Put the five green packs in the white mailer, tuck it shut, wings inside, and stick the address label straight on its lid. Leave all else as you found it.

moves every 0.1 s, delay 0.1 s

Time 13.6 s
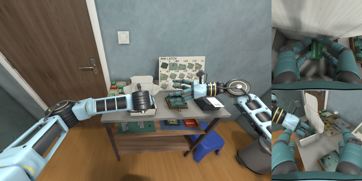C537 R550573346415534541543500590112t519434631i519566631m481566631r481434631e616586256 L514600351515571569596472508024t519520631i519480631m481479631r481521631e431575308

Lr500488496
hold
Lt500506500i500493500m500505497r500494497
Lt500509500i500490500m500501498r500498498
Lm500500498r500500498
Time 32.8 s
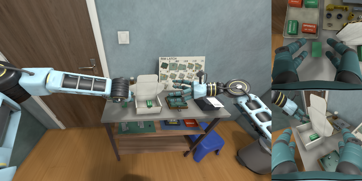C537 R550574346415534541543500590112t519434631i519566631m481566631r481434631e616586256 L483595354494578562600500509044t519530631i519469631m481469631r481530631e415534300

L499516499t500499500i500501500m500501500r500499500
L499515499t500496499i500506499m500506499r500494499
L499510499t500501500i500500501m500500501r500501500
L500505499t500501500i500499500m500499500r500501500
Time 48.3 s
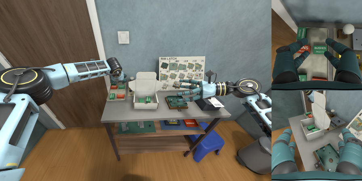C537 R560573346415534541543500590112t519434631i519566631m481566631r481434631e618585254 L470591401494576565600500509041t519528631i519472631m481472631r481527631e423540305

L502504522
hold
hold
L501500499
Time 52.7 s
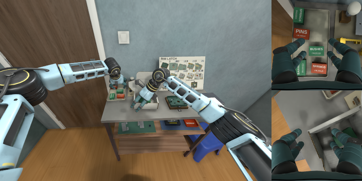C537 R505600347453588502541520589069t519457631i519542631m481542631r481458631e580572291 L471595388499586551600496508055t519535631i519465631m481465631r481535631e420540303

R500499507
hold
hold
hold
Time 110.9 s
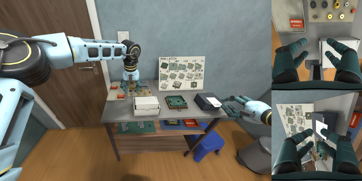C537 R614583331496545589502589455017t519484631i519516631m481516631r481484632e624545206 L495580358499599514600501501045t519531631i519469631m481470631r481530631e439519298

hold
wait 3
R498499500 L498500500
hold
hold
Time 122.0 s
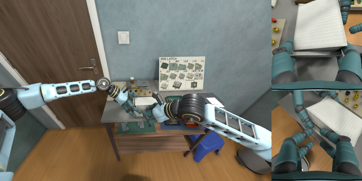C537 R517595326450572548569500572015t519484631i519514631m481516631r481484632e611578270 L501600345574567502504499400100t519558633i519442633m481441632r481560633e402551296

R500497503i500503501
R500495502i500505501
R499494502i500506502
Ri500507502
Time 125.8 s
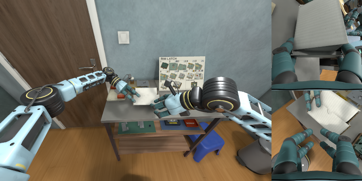C537 R525578321449572548569500573016t519484631i519516631m481516631r481484632e616571266 L501591350576545454502427432100t518558633i519442633m481441632r481560633e423558307

hold
L500500498503500500500e497496499
L500501496508500500500e491493497
L500501494514500500500e483489495
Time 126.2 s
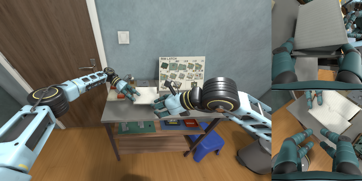C537 R525578321449572548569500573016t519484631i519516631m481516631r481484632e616571266 L501592351576544452502425434100t518558633i519442633m481441632r481560633e426559308

L499502492518500500500
L499504491520500500500
L499505491521500500500i500513502m500516503
L500506492522500501500
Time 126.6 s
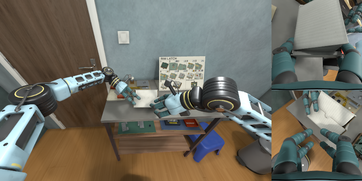C537 R525578321449572548568500573016t519484631i519516631m481516631r481484632e616571266 L501593349576553463502441420100t518558633i519442633m481441632r481560633e419555306

L500507491522500501500
L500506492523500501500
R499499501 L499506492522500501500
R496498509 L500506493521500500500
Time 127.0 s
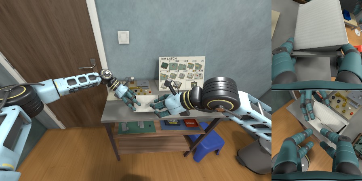C537 R525578322449572548568500573016t519484631i519516631m481516631r481484632e616571266 L501596346575563479503465406100t518558633i519442633m481441632r481560633e410553302

R493497519 L500506493520500500500
R491496527 L500506494518500500500
R489496530 L500506495516500501500
R489495531 L500505497512500501500e494495495
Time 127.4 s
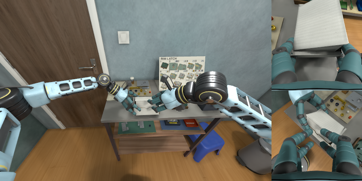C537 R522577329449572547568500573016t519484631i519516631m481516631r481484632e613571270 L501599345575566495504489401100t518558633i519442633m481441632r481560633e404552298

R489496531 L500503497509500500500
R490498529 L499502498505500500500
R491502525
R494508516
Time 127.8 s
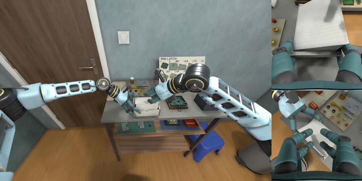C537 R518577340449572547568501573016t519484631i519516631m481516631r481484632e606570277 L501600344574567502504499400100t518558633i519442633m481441632r481560633e402551296

R497512507
R500510501
hold
hold
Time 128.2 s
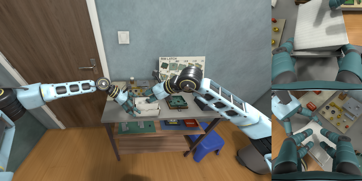C537 R517580343449572548568500573016t519484631i519516631m481516631r481484632e604572279 L501600344574567502504499400100t518558633i519442633m481441632r481560633e401551296

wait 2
R500501500
R500503500500500499500
R500505499
R500505497
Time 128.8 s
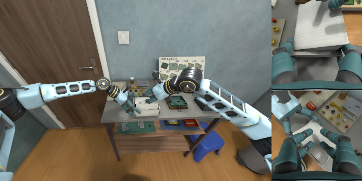C537 R517581343449572548568500573016t519484631i519516631m481516631r481484632e604572279 L501600344574567502504499400100t518558633i519442633m481441632r481560633e401551296

R500505497
R500506496
R500506497r500499500
R500507497
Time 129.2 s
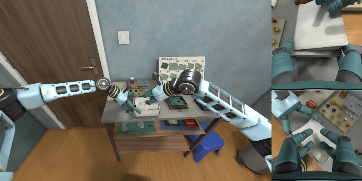C537 R517583342450572548569500573016t519484631i519516631m481516631r481485631e604573278 L501600344574567502504499400100t518558633i519442633m481441632r481560633e402551296

R501507497
R501507497 Lt501493501i499512502m499517503r499482503
R501507497r500498500
R501507497
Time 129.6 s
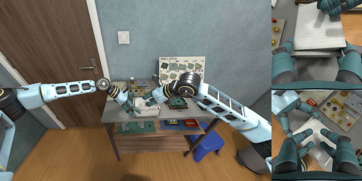C537 R517585342449572548569500573016t519484631i519516631m481516631r481485631e605574277 L501600344574567502504499400100t518558632i519442633m481441632r481560633e402551296

R501508497 L500499500500500500500
R501508497
R501509497r500497501
R501509497
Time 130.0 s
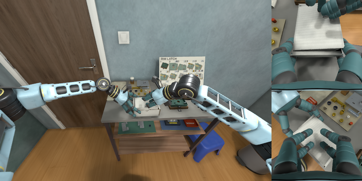C537 R517586341449572548569500573016t519484631i519516631m481516631r481485630e606575277 L501600344574567503503500400100t519558632i519442633m481441632r481559633e402551296

R501510498r500496501
R501510498 L500499500
Rr500495502
hold
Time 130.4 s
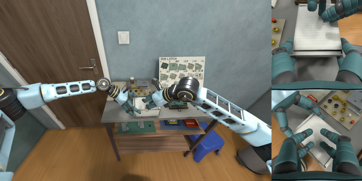C537 R517589341449572548569500573016t519484631i519516631m481516631r481485630e606576276 L501600344574567502503500400101t519559632i519442633m481441632r481559633e402551296

hold
R500505499r500495502 Lt500494502i500509502m500512503r500487503
R500507499 Lt500498501i500503501m500504501r500496501
Rm500501501 Lt500501500i500499500m500499500r500501500
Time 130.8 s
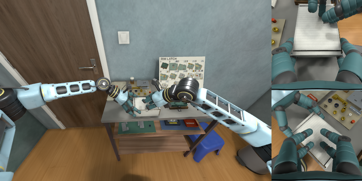C537 R518589341449572548569500573016t519484631i519516631m481515631r481485630e606576276 L501600345574567502503500400102t519560632i519442633m481441632r481559632e402551296

R501503499 L499499499t500503500i500497500m500497500r500502500
R504494500499503503500r500499501 L492493499m500497500
R507484502498507507500r500500501 L486486499
R511474503497512511500r500502500 L483479498499495502500
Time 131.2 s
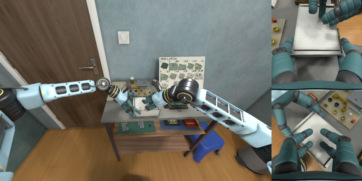C537 R518590341450572548569500572016t519484631i519516631m481515631r481481632e606576276 L501600344574567502504500400108t519563632i519439633m481438632r481562632e401550295

R515470504497515513500r500503499 L485476497497490504500t500501500i500499500m500499500r500501500
R521474502497516514500 L489475497495485505500t500502500i500497500m500498500r500502500
R527480501497516514500 L492476498493482506500i500496499m500497499r500503499
R533487499497516514500 L493477499492481507500t499501500
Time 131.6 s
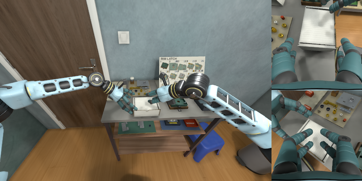C537 R523581342448566554579513560016t519484631i519516631m481516632r481483632e609575273 L495592344571570508514497401111t519564632i519438633m481436632r481563632e397546291

R536490498497516514500 L494478499492480507500i500498499r500502499e503473493
R537493497497517514500 L496482499493480507500e506474495
R537494497497517514500 L498486500493480507500
R537494497497516514500 L499492502493480507500
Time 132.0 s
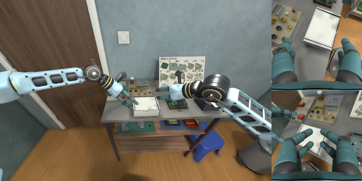C537 R535576342449559562585530542016t519484631i519516631m481516632r481484631e617575263 L492585344562576517538490408112t519565632i519434632m481434631r481565631e397538288

R538494497497516514500 L500495504492480507500
R537494497497516514500 L500497504492480507500
R537494496497516514500 L500497504493480507500
R537495495497516514500 L500497504493480507500
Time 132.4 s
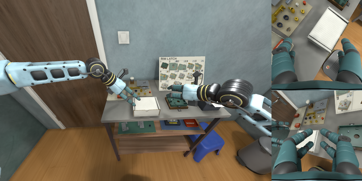C537 R548574342452553570585547523016t519484631i519516631m481516632r481484631e623573251 L492582346550583523560486421112t518565632i519434631m481434631r481566631e402531289

R537496493497516514500 L500497504493480507500
R537498492497517514500 L500497504493480507500e524480504
R536500490497516514500 L500497504493480507500
R537500490497516514500 L500497504493480507500
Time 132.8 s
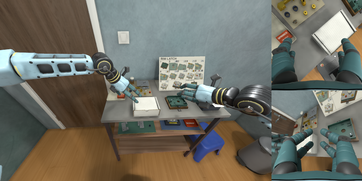C537 R562573340458548577578562505016t519484631i519516631m481516632r481484631e628567238 L492582348537589526579485440112t518565632i519434631m481434631r481566631e408524290

R537501489497516514500 L501498504493481507500
R537500490497517514500 L501497504493481507500
R537501489497517514500 L500497505493480507500
R536501489497516514500e494474470 L500497505493480507500
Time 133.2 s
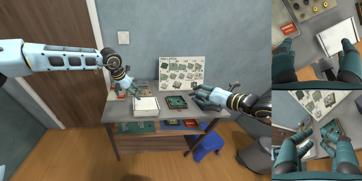C537 R575573337466544583565575487016t519484631i519516631m481516632r481484631e629555223 L492581349523594525592488462112t518565632i519434631m481434631r481566631e417519292

R536501489497516514500e493479472 L500498505493480507500
R537500490497516514500e492482477 L500498504493480507500
R537500490496516514500 L500498504493481507500
R536500490496516514500 L499498504494484506500
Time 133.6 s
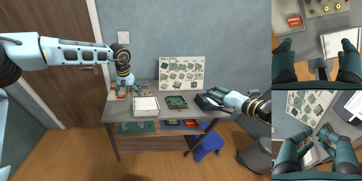C537 R589574334476542588547584473016t519484631i519516631m481516632r481484631e626546213 L492581351508598520599494487112t518565632i519434631m481434631r481566631e427517294

R536500489496517514500 L499499503496488504500
R536500489497517514500 L499499502498492502500
R536501490497516514500 L499499500
R535507493497516513500
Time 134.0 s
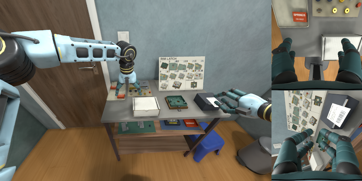C537 R602574330486542589525589462016t519484631i519516631m481516632r481484631e623541206 L491580353500599514600500504112t518565632i519434631m481434631r481566631e433517295

R531515497497514512500
R520523502498510508500
R510526506
R502519506
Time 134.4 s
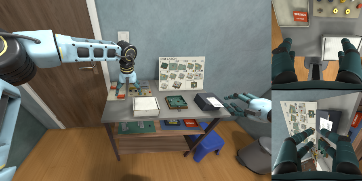C537 R614579329495544590504590456016t519484631i519516631m481516632r481484631e622540205 L491580353500599514600500505112t518565632i519434631m481434631r481566631e433517296

hold
hold
R498499499500500500500
hold
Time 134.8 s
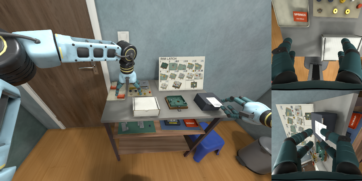C537 R615584331496544590503590456016t519484631i519516631m481516632r481484631e624543207 L491580353500599514600500505112t518565632i519434631m481434631r481566631e433517295

R499499499
hold
L498500499
hold
hold
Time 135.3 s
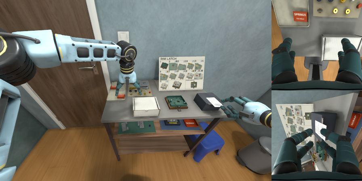C537 R615584331496544590503590456016t519484631i519516631m481516632r481484631e624543207 L491580353500599514600500505112t518565632i519434631m481434631r481566631e433517295

hold
R498508501
R497517503
R497522506
R498521508
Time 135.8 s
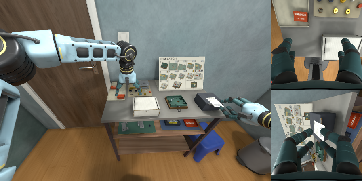C537 R614586331496544590502590456016t519484631i519516631m481516632r481484631e625545208 L491580353500599514600500505112t518565632i519434631m481434631r481566631e433517295

R498514510
R498507511500501500500
R498502508
hold
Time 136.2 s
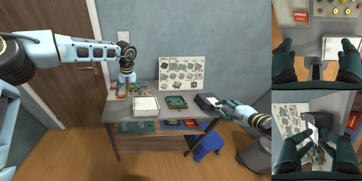C537 R614592335496544590502590456016t519484631i519516631m481516632r481484631e626550212 L491580353500599514600500505112t518565632i519434631m481434631r481566631e433517295

hold
hold
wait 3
R499498499
hold
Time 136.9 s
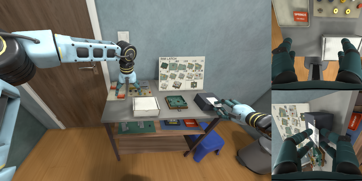C537 R614593336496544590502590456016t519484631i519516631m481516632r481484631e627551213 L491580353500599514600500505112t518565632i519434631m481434631r481566631e433517295

hold
hold
Rt500505500i500494500m500494500r500506500 Lt500495500i500506500m500506500r500494500
Lt500489500i500512500m500512500r500488500
Rt500505500i500494500m500494500r500506500 Lt500490499m500512500
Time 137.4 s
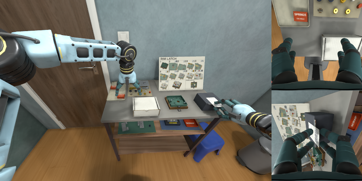C537 R614592336496544590502590456012t519486631i519514631m481514632r481486631e627551213 L491580353500599514600500505110t518563632i519437632m481437631r481563631e433517295

Rt500505500i500494500m500493500r500506500 Lt500490499i500510499m500511500r500489500
Rt500505500i500494500m500494500r500506500 Lt500490499i500510499m500511499r500489499
Rt500505500i500495500m500494500r500506500 Lt500488500i500510500m500511500r500489500
Rt500502500i500498499m500497499r500502499 Lt500488500i500511500m500512500r500489500
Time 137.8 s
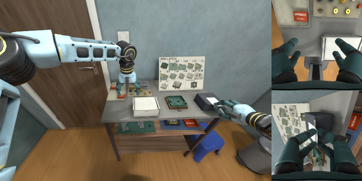C537 R614592336496544590502590456000t519492631i519507632m481507632r481492632e627551213 L491580353500599514600500505083t518549631i519450631m481451631r481549631e433517295

Rt500503498i500494497m500493497r500507497 Lt500488500i500512500m500513500r500488500
Rt500506496i500489494m500488494r500511494 Lt500488500i500511500m500512500r500488500
Rt500508496i500487494m500486493r500514493 Lt500488500i500511500m500512500r500488500
Ri500488494m500488493 Lt500488500i500512500m500512500r500488500
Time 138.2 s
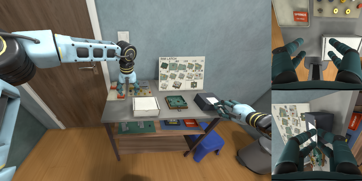C537 R614592336496544590502590456000t519493630i519506631m481505631r481493631e627551213 L491580353500599514600500505055t519534631i519463631m481465631r481536631e433517295

Rt500507497 Lt500495500i500512500m500505500r500490500
Lt500496500i500505500m500505500r500495500
Lt500499500i500502500m500501500r500499500
Lt500495499i500505499m500507499r500494499
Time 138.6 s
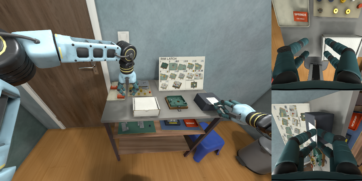C537 R614592336496544590502590456000t519493630i519505631m481505631r481493631e627551213 L491580353500599514600500505037t519526631i519473631m481473631r481526631e433517295

Lt500499500i500503500m500503500r500498500
R499498498 Lt500497499i500506499m500505499r500494499
R499489496 Lt500501500i500501500m500500501r500501500
R500477492501499500500 Li500499500m500499500r500501500
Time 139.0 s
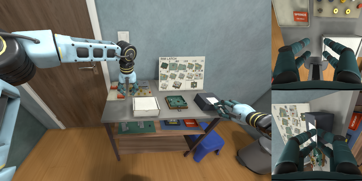C537 R614592336496544590502590456000t519493630i519505631m481505631r481493631e627551212 L491580353500599514600500505030t519523631i519477631m481477631r481522631e433517295

R500459487
R497448485 Li500499500
R482449487499500500500
R464458492498500500500
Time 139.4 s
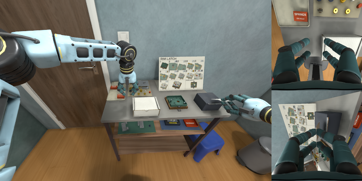C537 R614578332496544590502590457000t519493630i519505630m481505630r481493631e624545208 L491580353500599514600500505032t519524631i519476631m481476631r481524631e433517295

R447475498497499500500
R438491504496499500500
R433500507494500500500
R432503508493500501500
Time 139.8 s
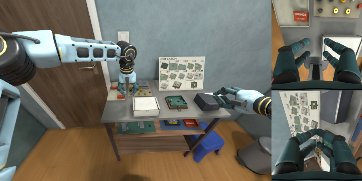C537 R595571332495548588502588452000t519493630i519505630m481505630r481493631e626546210 L491580353500599514600500505032t519524631i519476631m481476631r481524631e433517296

R433502508492500501500
R433503507491500500500
R432503507
R431504506498500499500e468536584
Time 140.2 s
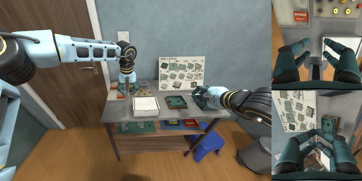C537 R572572334495556582501583444000t519493630i519505630m481505630r481493631e628564236 L491580353500599515600500505032t519524631i519476631m481476631r481524631e433517295

R430504506i500490495m500489495r500514493e463524574
R431504506
R431504507500499499500
R431504507498499499500
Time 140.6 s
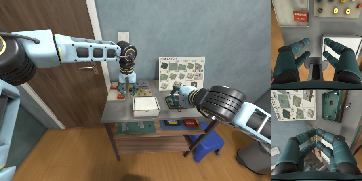C537 R548574337496557582502582443000t519493630i519505630m481505631r481494631e616575264 L491580352500599514600500505032t519524631i519476631m481476631r481524631e433517295

R431503506497499500500e448488551
R433505505496499500500e452473543
R445512504497500500500e465470530
R459521503e476483518
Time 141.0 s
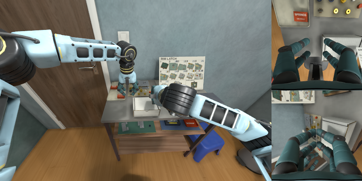C537 R524575339496560580503580440000t519493630i519505630m481505631r481494631e598572283 L491580352500599514600500505032t519524631i519476631m481476631r481524631e433516295

R477526500e488497507
R491527497499499501500 L503500499
R498523494 L514501500
R501519493 L528502501
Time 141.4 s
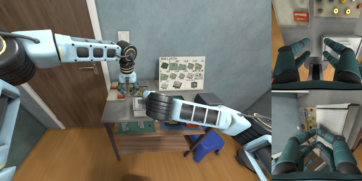C537 R516584340497561579503579439000t519493630i519505630m481505631r481494631e591569288 L492580352500599514600500505032t519524631i519476631m481476631r481524631e434516295

R501512495 L544503503500500501500e543508509
R501505497 L553504503e552512509
L550504502e549513506
L540503501500500499500
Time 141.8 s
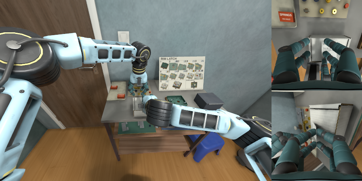C537 R516588338496561579503579439000t519493630i519505630m481505631r481494631e592571287 L507582354498599514600501505032t519524631i519476631m481476631r481524631e446519298

L523502500
L510500500
hold
hold
